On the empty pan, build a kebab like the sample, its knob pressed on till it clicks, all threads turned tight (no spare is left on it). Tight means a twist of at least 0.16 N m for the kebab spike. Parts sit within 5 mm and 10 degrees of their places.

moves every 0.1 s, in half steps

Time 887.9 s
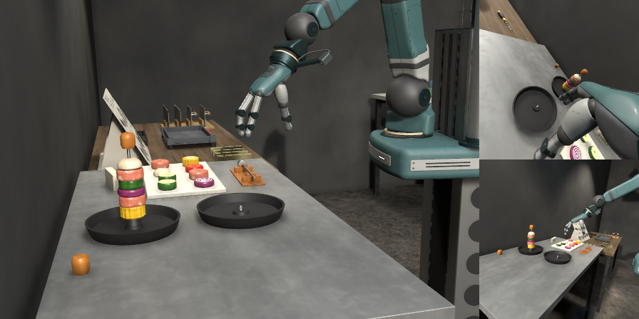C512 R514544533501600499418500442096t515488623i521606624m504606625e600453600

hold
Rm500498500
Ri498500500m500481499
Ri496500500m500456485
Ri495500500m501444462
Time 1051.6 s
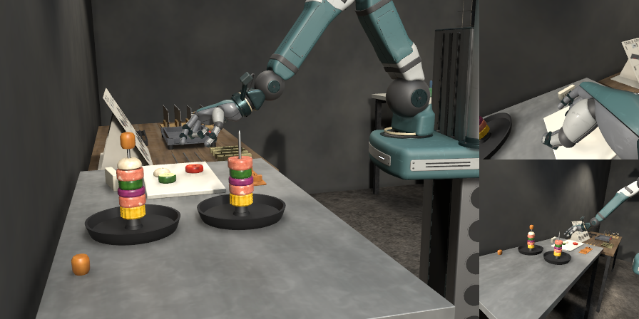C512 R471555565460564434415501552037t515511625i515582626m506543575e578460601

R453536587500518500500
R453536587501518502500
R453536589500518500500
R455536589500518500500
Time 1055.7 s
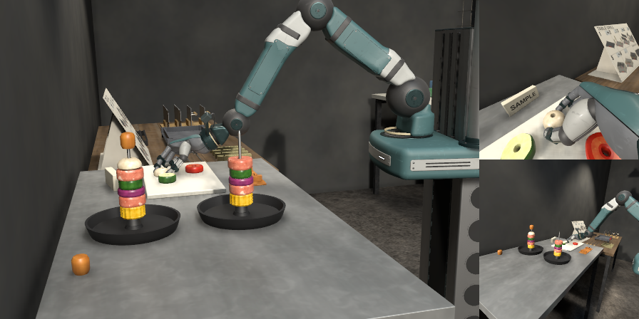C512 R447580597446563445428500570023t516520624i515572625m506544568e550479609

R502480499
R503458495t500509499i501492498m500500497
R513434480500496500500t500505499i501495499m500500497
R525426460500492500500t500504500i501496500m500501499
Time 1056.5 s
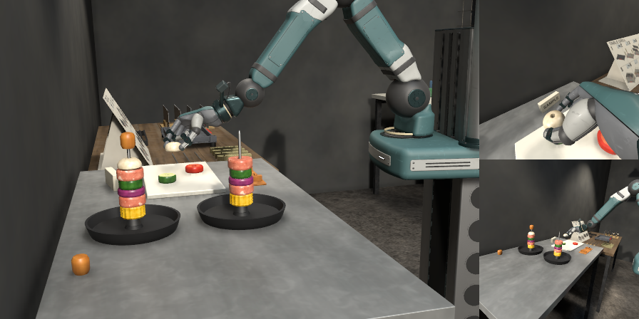C512 R459559578453564438420500560025t516519625i515572626m506544566e567465604

R552462416499484498500t500508498i501493498m500500499
R550462416499482498500t500507499i501494499
R550460416500482500500t500508499i500493499
R552460416500482500500t500509499i500492499m500500499
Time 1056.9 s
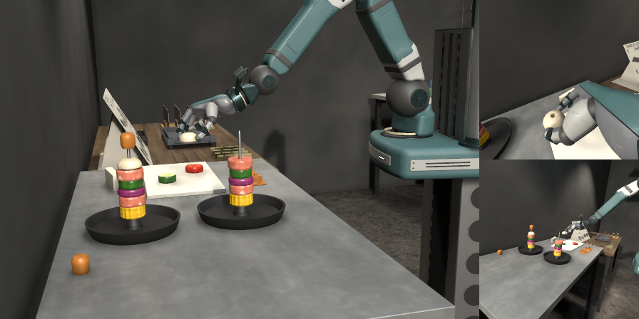C512 R471550560462564433413500550024t516519624i515572626m506545565e578460601

R552460416500482500500i501490498m500500498
R549462414500482500500t500510498i501489497
R551462414500482500500
R552460416500482500500t501511498i501490498
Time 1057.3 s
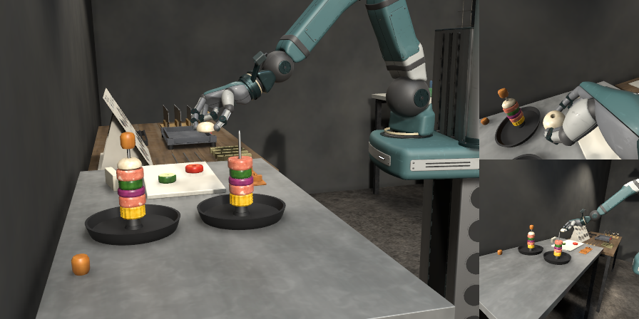C512 R482541542471564429407500537024t515519624i515571625m506545563e587456599

R552462416500482500500
R551466414500480500500
R553476411500480500500
R552486416499482498500
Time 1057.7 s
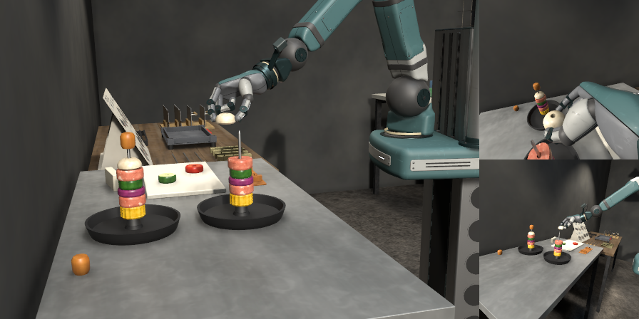C512 R493535524482564425403500523023t516519624i515571625m506545563e593455598

R542494433498486499500
R531502452498490501500
R517502473500494500500t500509499i501492499
Rt500506499i501495499
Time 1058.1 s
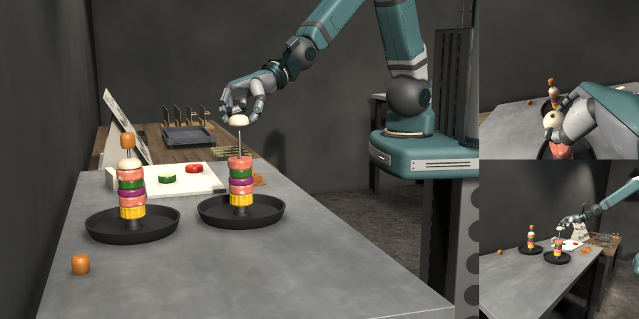C512 R499535515487564424401500517024t516520624i515572625m506545563e593455596

R501500498t500504500i501496500m500500502
hold
Rm500500503
hold
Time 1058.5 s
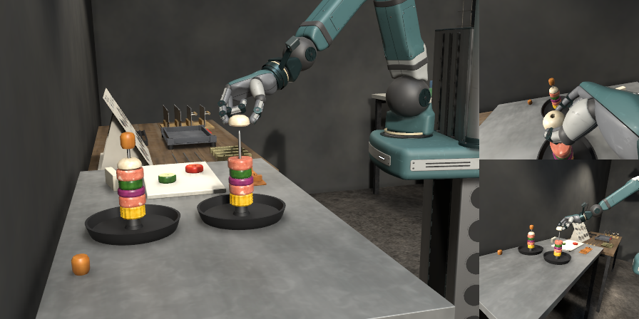C512 R499535515487564424401500517025t515519625i515572626m506544565e593455595

R501506502
R501518502
R501528502
R500536500
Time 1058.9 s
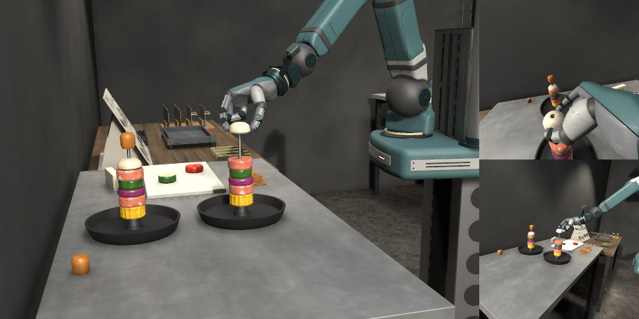C512 R499540515487564424401500517025t515519625i515572626m506545566e592455594

R498544501
R500554500
R500552500
R500538500
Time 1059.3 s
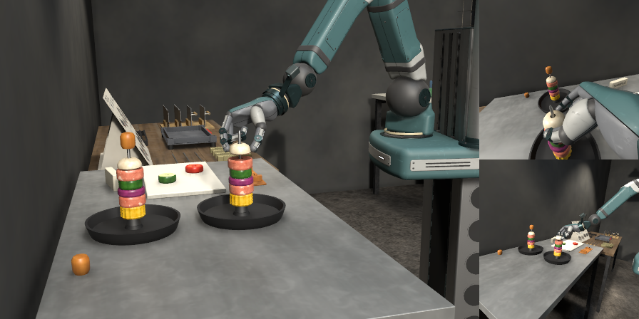C512 R499551515487564424401500517025t515518625i515572626m506545566e586458590

R501522502
hold
hold
hold
Rt500503500i500498500
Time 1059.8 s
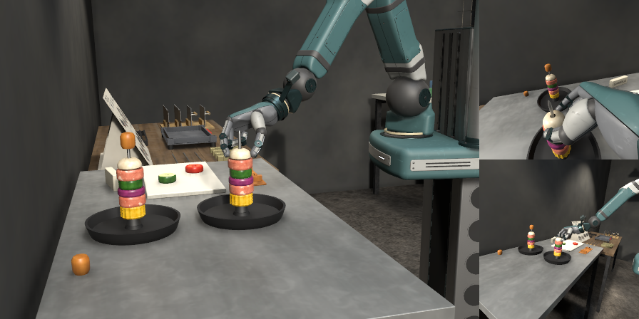C512 R499552515487564424401500517025t516518625i515572626m506545566e585459589

Rt499500500i500499500
Rt500498500i500502500
Rt500496500i500504500
Rt500490500i500512500m500500502
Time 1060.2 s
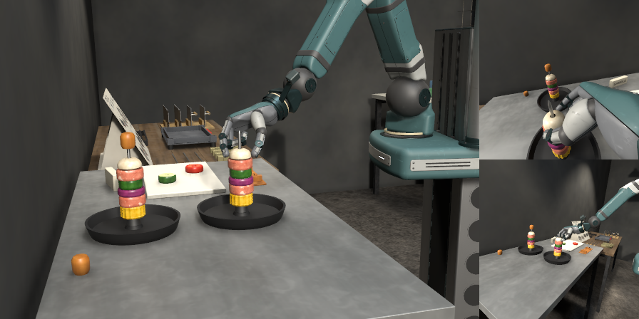C512 R499552515487564424401500517029t515516625i515576626m506545566e585459589

Rt500492500i500510500m500499505
Rt500496499i500506499m500500505
Rm500499505
hold
Rm500500503
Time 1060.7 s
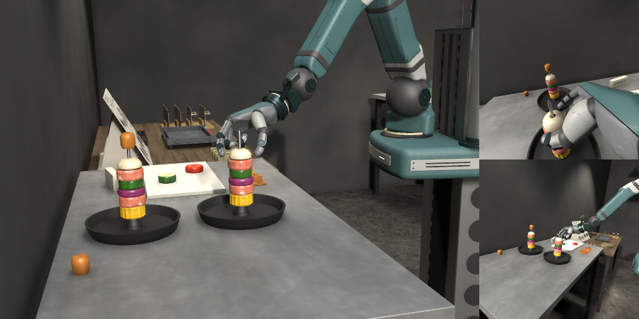C512 R499552515487564424401500517038t516510624i515583625m506544574e585459589

hold
hold
R500482500
R500460500
R499436498
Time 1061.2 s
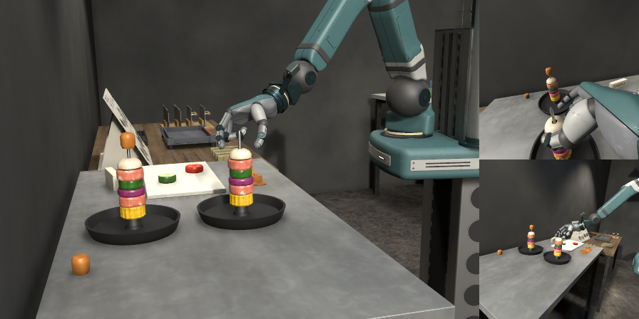C512 R499546515487564424401501517038t515510624i515584625m506544574e587458591

R495422491t500506500i500494500
R481432466500498500500
R466452441498496501500
R457474425498494501500t500504500i500495500
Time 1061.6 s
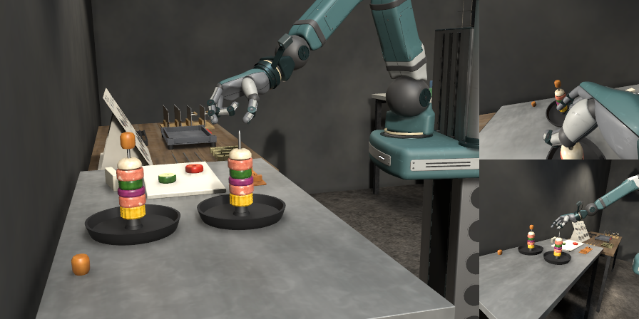C512 R495534508489563423401501515031t516515624i515578625m506544574e589457592

R454486421498494501500i500496500
R454490419498494501500t500503500
R454490419i500497500
R454490421496496501500t501515498i502485497m500500498
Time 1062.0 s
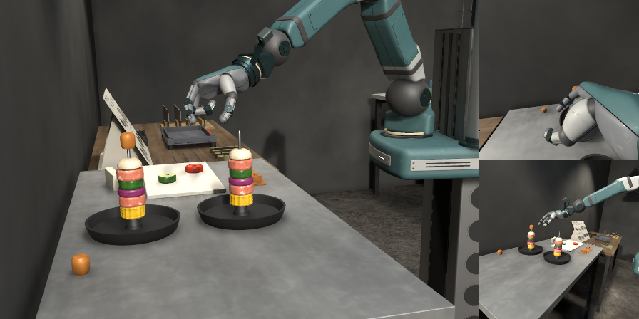C512 R483531488492563423401501510025t515519624i515573625m506544574e579464582

R458492426497496503500t500506500i500494500m500500499
R466494443t501518496i502484496m500500497
R475496461498498501500t499493501i498509501m500500501
R489496482i499509501
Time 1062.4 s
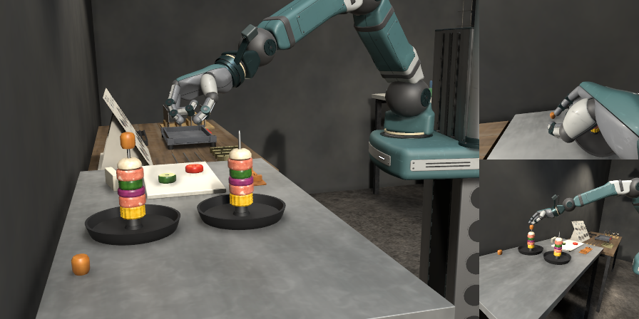C512 R477530477494562422400500508012t516528623i516566624m506544573e572471574

hold
R500500500
hold
R498500501
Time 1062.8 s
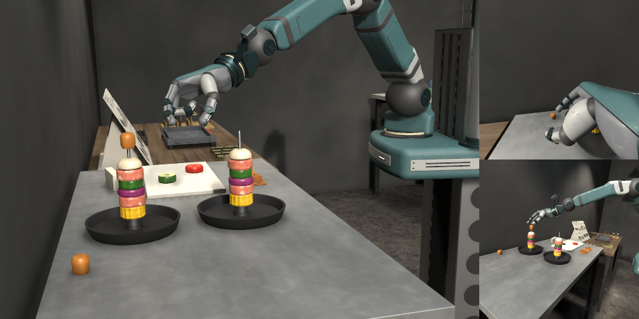C512 R477530476494562422400500508024t515520624i515573625m506544574e572472573

R495500505 B500500502
R494500508500502500500 B500500505
R494500508 B500500508
R492500510500502500500 B500500511
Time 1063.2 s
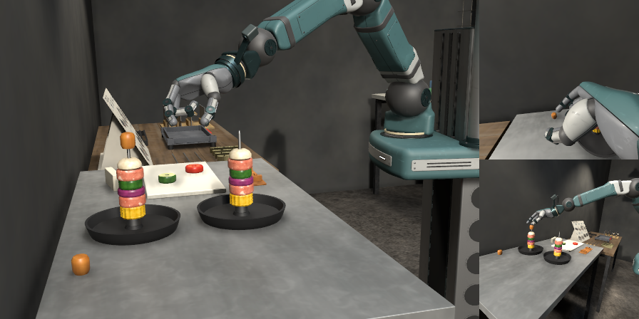C512 R478530475494562421400500508024t515519624i515573625m506544574e572472573

R486500518500504500500 B500500514
R481500524500504500500 B500500517
R478500527500504500500 B500500519
R473498530500506500500 B500500520
